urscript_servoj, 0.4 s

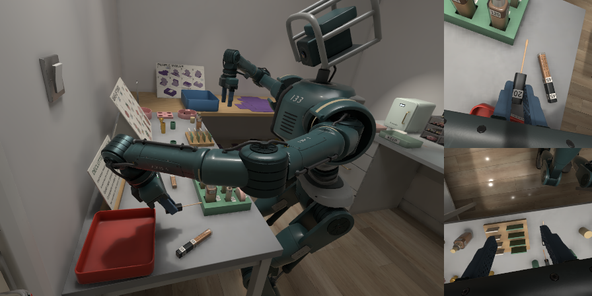R joints 105 81 -78 127 109 -109 30, 310 -330 1031, 0 0 -100, -34 94 0, 68. L joints 88 41 -96 63 114 -106 46, 478 285 888, -49 -19 -85, -38 93 0, 17. Torso joints 337. Base. Camera 404 765 1305, -8 -90 -43, -99 4 11
servoj([1.8284, 1.4161, -1.3634, 2.2226, 1.8987, -1.9088, 0.5236]) # right
rq_move(98) # right
servoj([1.5354, 0.7209, -1.6742, 1.1069, 1.9907, -1.8444, 0.8023]) # left
rq_move(216) # left
set_torso([0.337])
set_base([0.000, 0.000, 0.0000])

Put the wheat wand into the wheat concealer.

servoj([1.5350, 0.7208, -1.6744, 1.1078, 1.9903, -1.8437, 0.8026]) # left
rq_move(227) # left
set_base([-0.008, -0.005, 0.0568])
